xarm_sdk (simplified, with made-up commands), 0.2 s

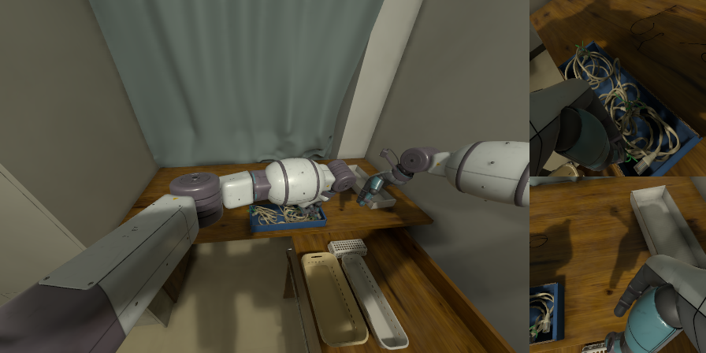R 717 -405 238, -26 52 -81, 83 -31 -47, 13, tips 21 34 153, 23 81 155, 8 54 93. L 708 -208 169, 8 -31 -95, -13 -95 30, 0, tips 19 -49 154, 25 -62 154, 9 -56 78. Base. Head 0 36. Camera 173 0 751, 81 0 -58, 0 -100 0
right.set_servo_cartesian([717.2, -405.2, 237.8, -150.1, -20.5, 58.0])
right.set_gripper_position(94)
right.move_thumb(20.9, 34.4, 152.9)
right.move_index(23.0, 81.5, 154.5)
right.move_middle(8.4, 54.3, 93.3)
left.set_servo_cartesian([708.0, -207.6, 169.1, 162.6, -6.7, -5.6])
left.set_gripper_position(0)
left.move_thumb(19.1, -49.2, 154.0)
left.move_index(25.4, -61.9, 154.2)
left.move_middle(8.8, -55.9, 78.4)
base.move(0.0, 0.0, 0.0)
head.move(0.1, 35.6)

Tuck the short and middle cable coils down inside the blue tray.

right.set_servo_cartesian([716.8, -405.2, 237.3, -150.1, -20.5, 58.0])
right.set_gripper_position(97)
right.move_thumb(21.0, 34.2, 153.0)
right.move_index(22.6, 82.2, 154.9)
right.move_middle(8.3, 54.2, 93.4)
left.set_servo_cartesian([707.6, -208.5, 170.4, 161.8, -2.0, 9.0])
left.move_thumb(24.1, -76.6, 143.1)
left.move_index(29.6, -41.7, 145.3)
left.move_middle(8.8, -56.4, 78.7)
base.move(0.1, 0.0, 0.0)
